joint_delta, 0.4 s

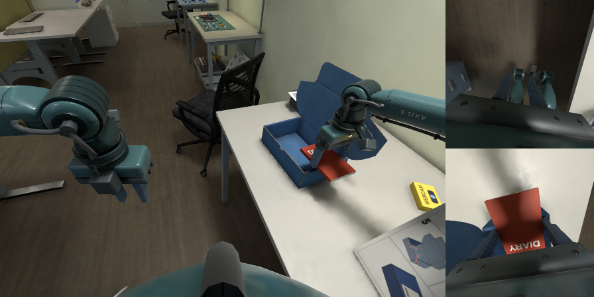R joints 84 49 -95 81 -92 80 11, 528 -313 119, 0 0 -100, -36 93 0, 90. L joints 101 54 -98 133 -88 86 -102, 337 177 216, 5 0 -100, 0 -100 0, 34. Torso joints 411. Base. Head 0 44. Camera 111 0 563, 72 0 -70, 0 -100 0

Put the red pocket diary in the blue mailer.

R501503500505500500502495 L501500501503501501503500 B596525499
